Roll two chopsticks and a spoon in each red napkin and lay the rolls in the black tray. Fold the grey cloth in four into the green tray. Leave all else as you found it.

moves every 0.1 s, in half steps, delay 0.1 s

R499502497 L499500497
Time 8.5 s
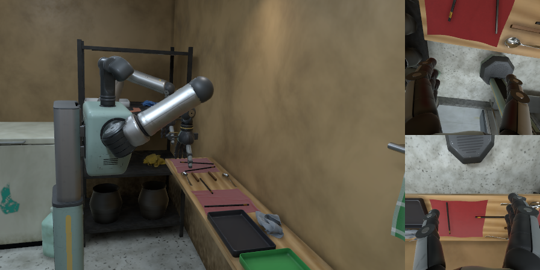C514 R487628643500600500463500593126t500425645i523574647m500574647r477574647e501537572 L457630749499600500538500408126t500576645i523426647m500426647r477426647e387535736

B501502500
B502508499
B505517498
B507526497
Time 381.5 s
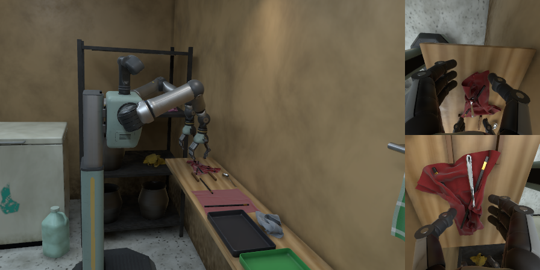C514 R504656754493600498407493463062t500459645i523540647m500539647r477539647e492549689 L485655798500600500596500527059t500539645i523462647m500462647r477462646e430558840

Rt500472501i500546491m500529500r500551489
Rt500475499i500545482m500526498r500547483
Rt500483497i500527487r500526486
Rt500489497i500513491r500513491
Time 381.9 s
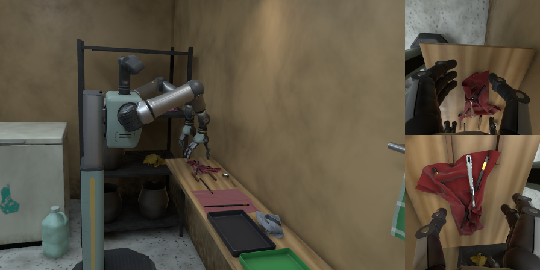C514 R504656754493600498407493463121t500431647i523592637m500571648r477594636e492549689 L485655798500600500596500528059t500539645i523462647m500462647r477462646e430558840

Rt500494498i500507494r500506495
hold
Rt500502499m500497499
R498502499t500502501i500504496m500497501
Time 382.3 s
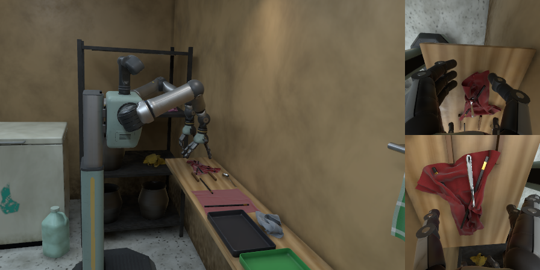C514 R504656754493600498407493463126t500424645i523598633m500574647r477602630e492549689 L485655798500600500596500527059t500539645i523462647m500462647r477462646e430558840

R496504498t500505502i500503498m500492503r500497503
R496506498t500502500i500505496m500499500r500501500
R498508499499500502500t500505499m500496499
R498508499t500507499m500495498
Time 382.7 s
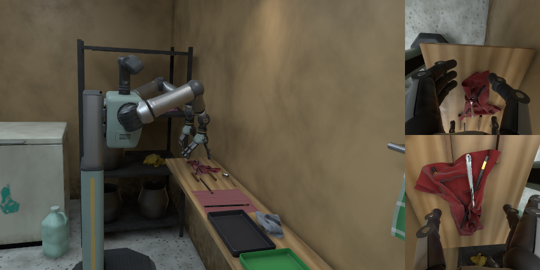C514 R503657754493600498407493463121t500429646i523601631m500568648r477602630e492549689 L485655798500600500596500527059t500539645i523462647m500462647r477462646e430558840

R496508498t500509499m500492499
R496508498t500509499m500492499
R496508498499498502500t500508499m500491499
R498508499t500507500m500496500
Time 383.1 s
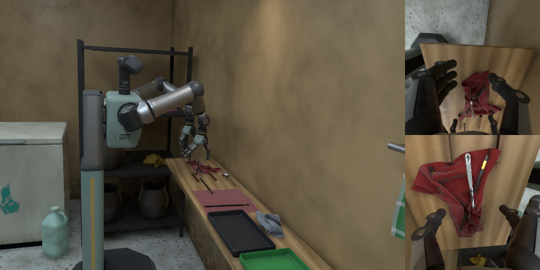C514 R503658754492600497408491462099t500440645i523602630m500557647r477601630e493550690 L485655798500600500596500527059t500539645i523462647m500462647r477462646e430558840

R497510501t500506500m500495500
R496510500t500507500m500495500
R496508498501500503500t500508500m500492500
R496508498t500508500m500495500
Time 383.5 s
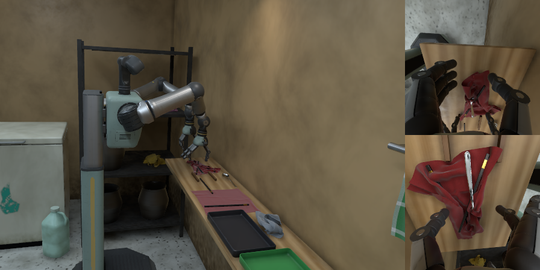C514 R503660755491600497408491462088t500446645i523602630m500552647r477601630e493551691 L485655798500600500596500527059t500539645i523462647m500462647r477462646e430558840

R498508499t500507499m500494500
R496510500t500507497m500495499e496500509
R496510500499498502500t500507495m500493495
R496508498t500507493
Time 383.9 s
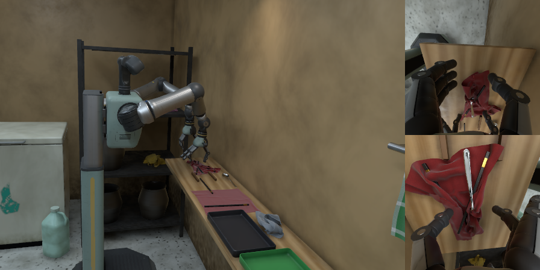C514 R502662755490599497408490462072t500455644i523602630m500544646r477601630e493552691 L485655798500600500596500527059t500539645i523462647m500462647r477462646e430558840

R498508499t500506492m500494492
R498508499t500505493m500495493
R498508499t500506491m500494491
R498506499499500502500t500508493m500493493
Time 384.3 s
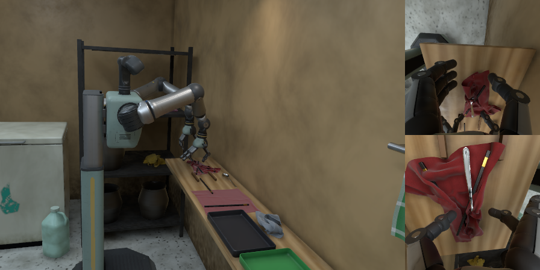C514 R502664755489599496408489461053t500464634i523602630m500535635r477601630e493553692 L485655798500600500596500527059t500539645i523462647m500462647r477462646e430558840

R498506499t500507495m500491495
R498506499t500505498m500490498
R496504498t500504500m500497499
Rt500504501m500497500
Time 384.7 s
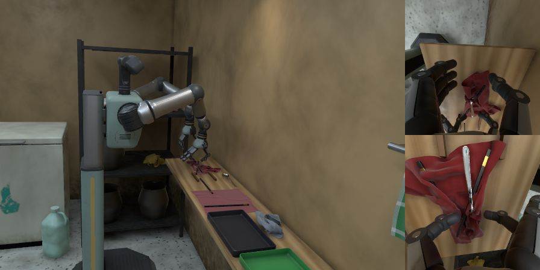C514 R502664755488599496409488461037t500471628i523602630m500526631r477601630e493554693 L485655798500600500596500528059t500539645i523462647m500462647r477462646e430558840

Rt500493504m500498499
Rt500503501m500497500
hold
R499502497m500498500
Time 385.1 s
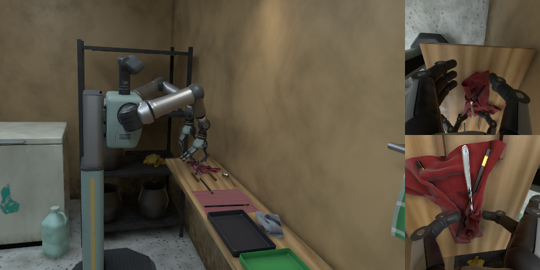C514 R502664755488599496409488461034t500471630i523602630m500523630r477601630e493554693 L485655798500600500596500527059t500539645i523462647m500462647r477462646e430558840

R498506499t500502499i500501499
R496510500501500498500t500502498i500499500m500495498r500499500
R496512500502500496500t500501499i500501499m500498500r500501499
R496512500502500496500t500504500m500497501r500502498
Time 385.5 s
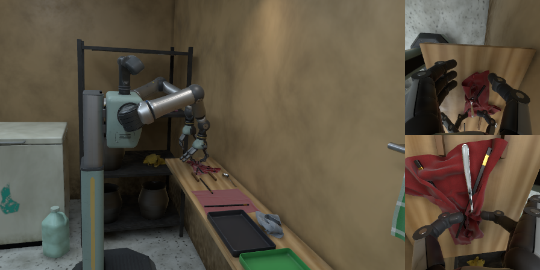C514 R501666756490599496408489461027t500475628i523599632m500520630r477599633e493555693 L485655798500600500596500528059t500539645i523462647m500462647r477462646e430558840

R496512500m500498501
R496514500501500498500t500504500m500496500
R496514498t500504500m500497500
R496514498501500498500t500504500
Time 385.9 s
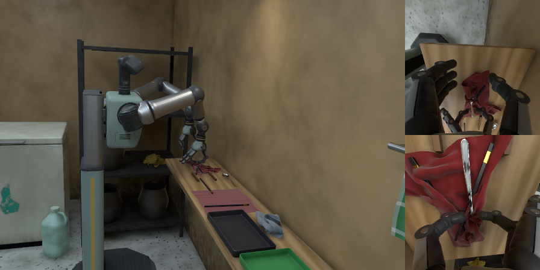C514 R501668756491600497408490461021t500479629i523601631m500517630r477599632e493556694 L485655798500600500596500527059t500539645i523462647m500462647r477462646e430558840

R499516497t500501499i500501499m500497499
R499516497t500500499i500502498m500499500
R499516497
R499516497t500502499i500501499m500497499r500502498
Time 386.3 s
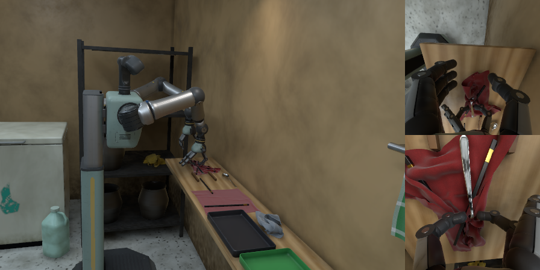C514 R501672756491600497408491461017t500480628i523600631m500515630r477599632e494559694 L485655798500600500596500527059t500539645i523462647m500462647r477462646e430558840

R499514497t500501500i500502498m500501500r500503497
R498508499m500499499
R499506497t500502500i500501499m500496498r500502498
Rt500503500i500498502m500492497r500498501
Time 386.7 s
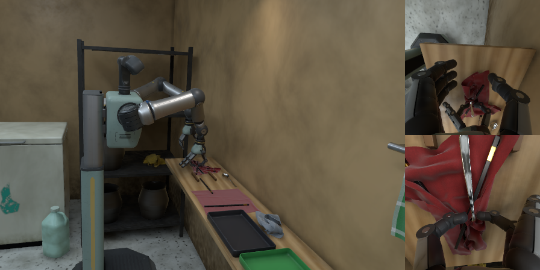C514 R501674756492600497408491461014t500483627i523599632m500514630r477599633e494560695 L485655798500600500596500527059t500539645i523462647m500462647r477462646e430558840

Rt500503500i500495504r500495504
Ri500494505m500497500r500495504
R498502499t500501501
Ri500498501m500501501r500501499
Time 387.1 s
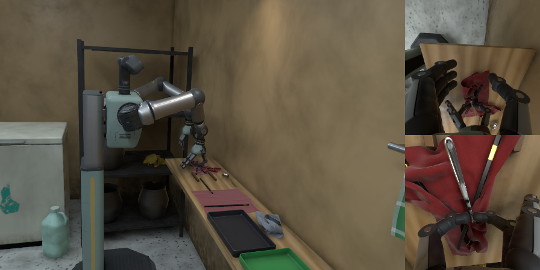C514 R501674756492600497408491461004t500486627i523594636m500508628r477592638e494560695 L485655798500600500596500528059t500539645i523462647m500462647r477462646e430558840

Ri500501499m500501501r500502498
Rt500500502i500504497m500501502r500504497
Ri500504497r500506496
Rt500499501i500504497m500502501r500507495
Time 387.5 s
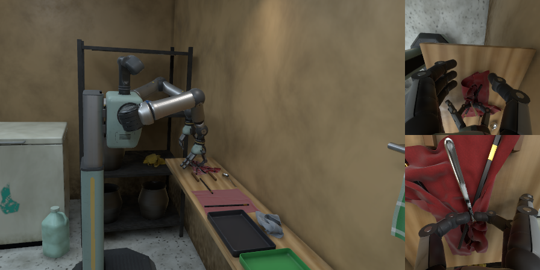C514 R501674756492600497408491461004t500487627i523592638m500509629r477592638e494560695 L485655798500600500596500527059t500539645i523462647m500462647r477462646e430558840

Rt500499502i500510492m500502501r500507494
Rm500502501
Ri500509492m500501501r500506495
Rt500500501i500503497m500497499r500505496
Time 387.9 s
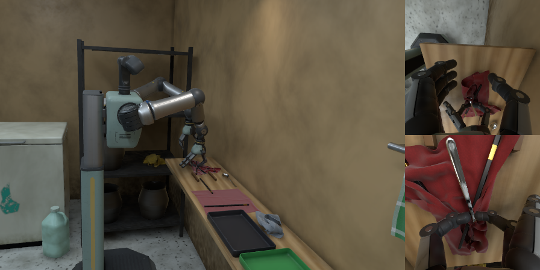C514 R501674756492600497408491461005t500488627i523600631m500511630r477598633e494560695 L485655798500600500596500527059t500539645i523462647m500462647r477462646e430558840

Rt500502499i500499501m500494497r500501499
Rt500503499i500495504m500493496r500495504
Rt500502500m500496499r500494505
Ri500496503r500494505
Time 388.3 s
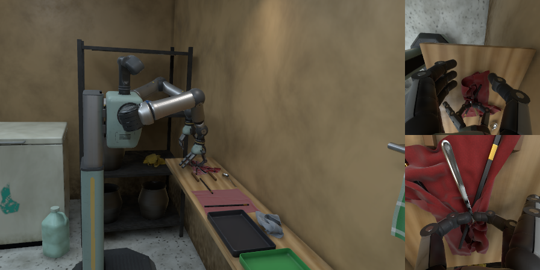C514 R501674756492600497408491461001t500489627i523596635m500508628r477597634e494560695 L485655798500600500596500527059t500539645i523462647m500462647r477462646e430558840

Ri500497502r500496503
Ri500497502r500499501
Rt500502500i500497502m500497499
Ri500497502
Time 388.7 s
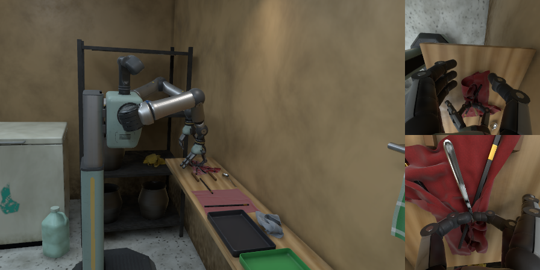C514 R501674756492600497408491461001t500489627i523592637m500507629r477592638e494560695 L485655798500600500596500527059t500539645i523462647m500462647r477462646e430558840

hold
hold
R499502497
R499498497
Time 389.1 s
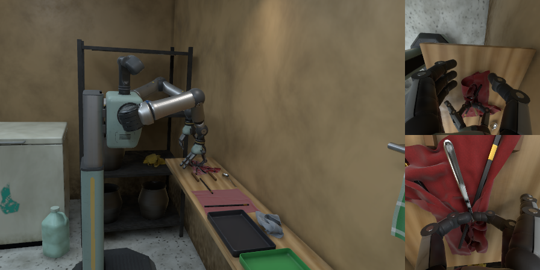C514 R501674756492600497408491461001t500489628i523590639m500507629r477594637e494560695 L485655798500600500596500527059t500539645i523462647m500462647r477462646e430558840

R499492497
R498484499i500499501
R498478499t500502499m500496498
R498476499i500499500
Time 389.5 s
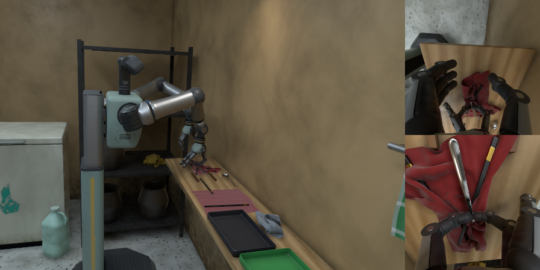C514 R501671756492600497408491461000t500489628i523590639m500507630r477594637e494559694 L485655798500600500596500527059t500539645i523462647m500462647r477462646e430558840

R498476499i500502499
R498480499i500501499
R498486499
R499494497i500502498
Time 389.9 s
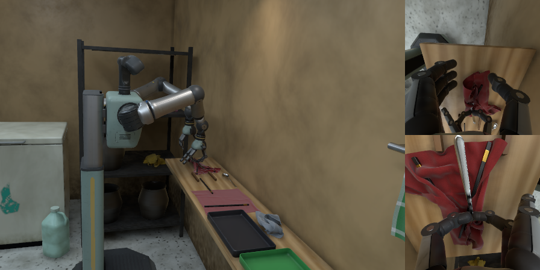C514 R501666756492600497408491461000t500490628i523588640m500507630r477594637e493555693 L485655798500600500596500527059t500539645i523462647m500462647r477462646e430558840

R499500497
hold
hold
hold
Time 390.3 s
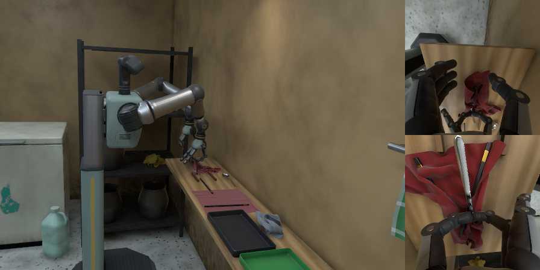C514 R501666756492600497408491461000t500490628i523588640m500507630r477594637e493555693 L485655798500600500596500528059t500539645i523462647m500462647r477462646e430558840

R498492499504500500500 L496498503498500499500
R497480501506502501500 L493494510
R496472503508502502500 L491492514496500498500
R496470505511502501500 L492492516495500497500
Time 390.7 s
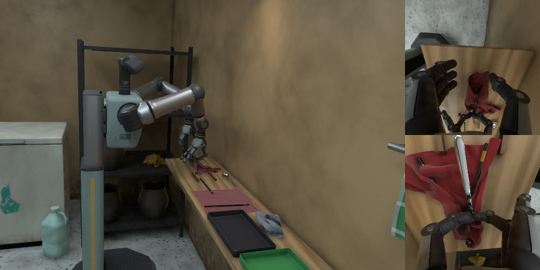C514 R501663757491600500408492462000t500490628i523589640m500507630r477594637e494554691 L485654800501600499596500528059t500539645i523462647m500462647r477462646e428558841

R496468505511504501500 L491492518495500497500
R494466504513504502500 L491490518493500497500e471498515
R495466502513502502500 L491490520492500498500
R496464503513502502500 L490488522492500498500
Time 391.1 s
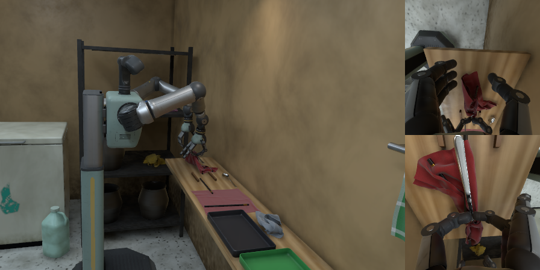C514 R500654758490599510407495463000t500490628i523589640m500507630r477594637e495550682 L483651805503600492596500528059t500539645i523462647m500462647r477462646e420559846

R496466505512504503500e500484467 L489488524493500497500
R494468504514504504500 L489488524493500497500
R495466502514502502500 L488488525492500498500
R495464502516502503500 L489488524492500498500
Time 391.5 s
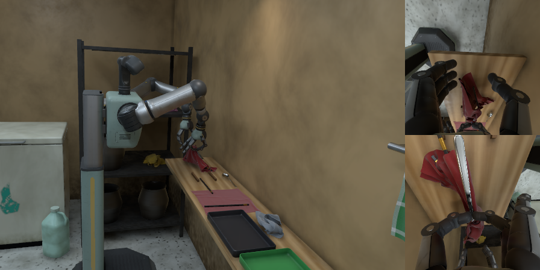C514 R499647760489597520406497465000t500490628i523589640m500507630r477594637e496547675 L481648811505599486596499528059t500539645i523462647m500462647r477462646e412561850

R495464502516504503500 L490490522493500497500
R495466502516504503500 L490490522493500497500
R495466502518504504500 L490488522495500497500
R495468502516502503500 L491490520495500497500
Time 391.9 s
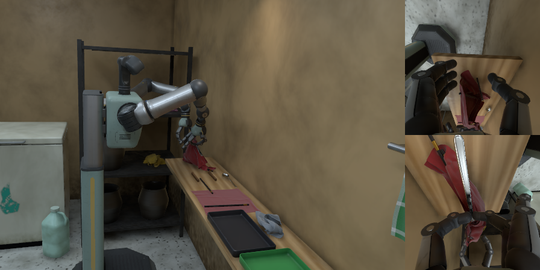C514 R498640761487594531406498467000t500490628i523589640m500507630r477594637e497546667 L479646815506598481596499528059t500539645i523462647m500462647r477462646e406563852

R494470499516502503500 L491492518494500499500
R495472502514502502500 L490492517494500499500
R496476500512502503500 L491492514496500498500
R496480500510502502500 L495494511496500498500
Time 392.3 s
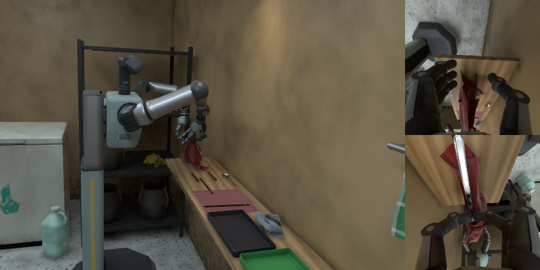C514 R497632762486590542405500469000t500490628i523589640m500507630r477594637e498547657 L477644820508597477596499528059t500539645i523462647m500462647r477462646e400565854

R496488498 L497498505
R499498497502500501500 L497500501
hold
hold
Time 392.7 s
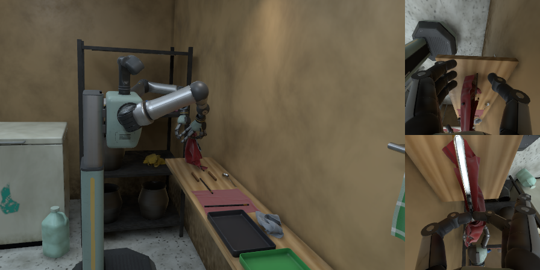C514 R497631762485588545405500469000t500490628i523589640m500507630r477594637e498548656 L477643821508597475596499528059t500539645i523462647m500462647r477462646e399565854

hold
hold
hold
hold
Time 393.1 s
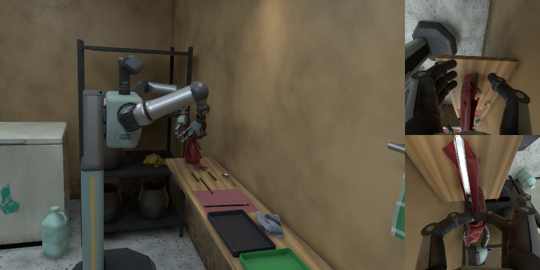C514 R497631762485588545405500469000t500490628i523589640m500507630r477594637e498548656 L477643821508597475596499528059t500539645i523462647m500462647r477462646e399565854

hold
hold
hold
hold
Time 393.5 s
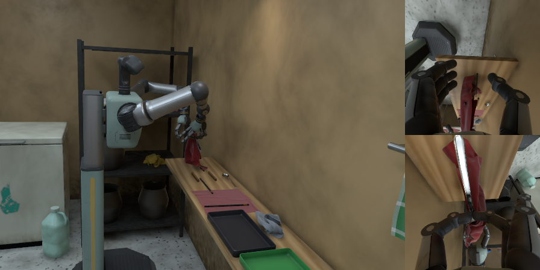C514 R497631762485588545405500469000t500490628i523589640m500507630r477594637e498548656 L477643821508597475596499528059t500539645i523462647m500462647r477462646e399565854

hold
hold
L501498494493500497500t500502500i500498500m500499500r500499500
L500494491485500495500
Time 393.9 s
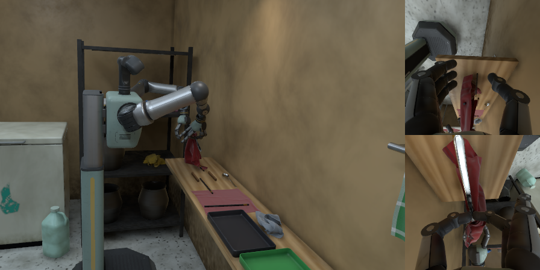C514 R497631762485588545405500469000t500490628i523589640m500507630r477594637e498548656 L477643820509596473596499528060t500539645i523462647m500462647r477462646e398566854

L501492489481500493500t500503500i500498500m500498500r500498500e480506504
L502492487477500492500t500502500
L502490486473500492500t500502500i500498500m500497500r500497500
L502490486471500491500m500498500r500498500
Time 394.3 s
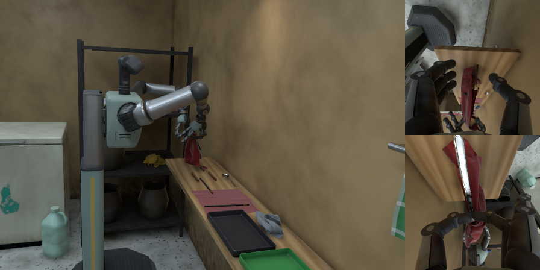C514 R497631762485588545405500469000t500490628i523589640m500507630r477594637e498548656 L478641818513591460596498528063t500541645i523461647m500461647r477461646e394567855

R498500499 L502490486471500491500t500503500i500497500m500497500r500497500
L503490484471500491500t500502500i500498500m500499500r500499500
L504492482474500490500t500502500i500498500m500498500r500498500
L504494478474500490500
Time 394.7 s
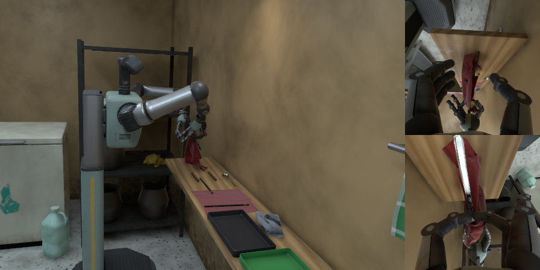C514 R497631762485588545405500469000t500490628i523589640m500507630r477594637e498548656 L479639815519579441596498529067t500543645i523458647m500458647r477458646e389572857

L504494473473500492500
L505492471473500492500
L506492468471500491500
L507494466471500491500
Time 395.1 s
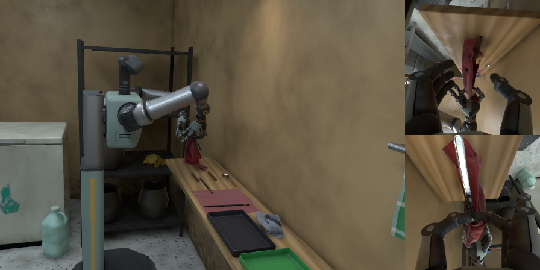C514 R497631762485588545405500469000t500490628i523589640m500507630r477594637e498548656 L481636808524562425596498529069t500544645i523457647m500457647r477457646e385578858

L506494465472500489500
L506494465472500489500
L505496467473500492500
L504496469477500493500
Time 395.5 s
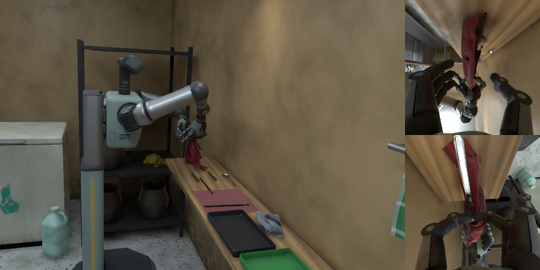C514 R497631762485588545405500469000t500490628i523589640m500507630r477594637e498548656 L482635801528545415596497529069t500544645i523457647m500457647r477457646e383581858

L504496473479500492500
L503496479484500492500
L502498487491500496500
hold
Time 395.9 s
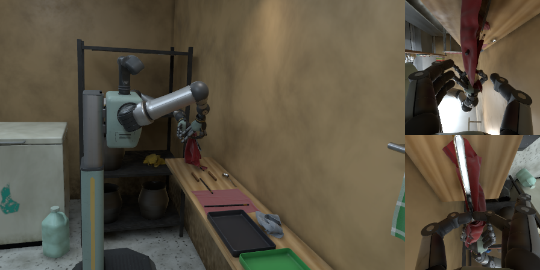C514 R497631762485588545405500469000t500490628i523589640m500507630r477594637e498548656 L484634796529531410595497530069t500544645i523457647m500457647r477457646e383585858

hold
hold
L509508471t500499500i500501500m500501500r500501500
L519512445t500498500i500502500m500502500r500502500
L523512433i500501500m500501500e538498500
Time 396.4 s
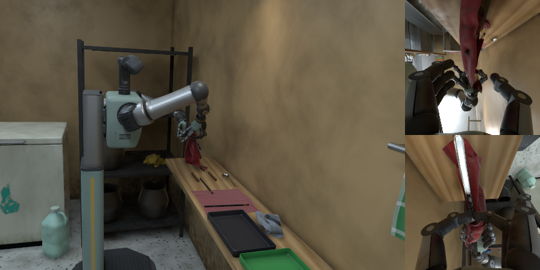C514 R497631762486588545405500469000t500490628i523589640m500507630r477594637e498548656 L485635792529531410595497530069t500544645i523458647m500457647r477458646e386585858

L521510432t500494500i500503500m500503500r500503500e538498498
L517508440t500498500e535502497
L513506449t500497500e530500497
L511502463498498499500t500499500
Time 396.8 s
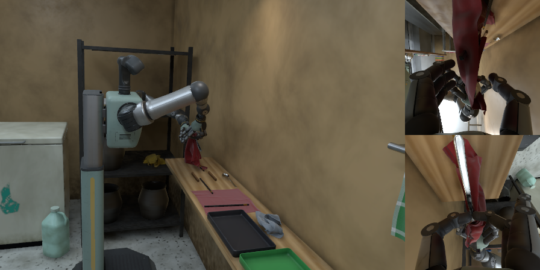C514 R497631762485588545405500469000t500490628i523589640m500507630r477594637e498548656 L490637780529532410596497529063t500540645i523460647m500460647r477460646e393585857

L506502474t500496500i500504500m500504500r500504500
L502502486500500500500t500497500i500502500m500502500r500502500
Lt500493499i500504500m500504500r500504500
Lt500499500i500502500m500502500r500502500
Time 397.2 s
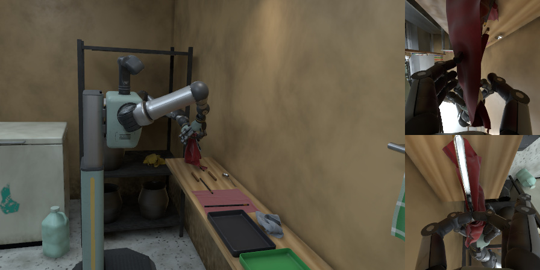C514 R497631762485588545405500469000t500490628i523589640m500507630r477594637e498548656 L491637774529531410595497530058t500538645i523463647m500462647r477462646e396585857

Lt500497500
Lt500494500i500504500m500504500r500504500
Lt500497500i500503500m500503500r500503500
Lt500495500i500505500m500505500r500505500
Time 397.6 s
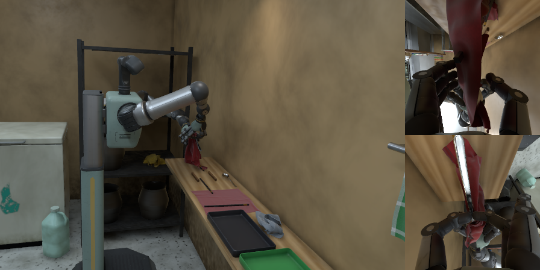C514 R497631762485588545405500469000t500490628i523589640m500507630r477594637e498548656 L492637774529531410595497530050t500533645i523466647m500466647r477466647e396585857

Lt500495500i500505500m500505500r500505500
Lt500495500i500505500m500505500r500505500
Lt500495500i500505500m500505500r500505500
Lt500495500i500505500m500505500r500505500
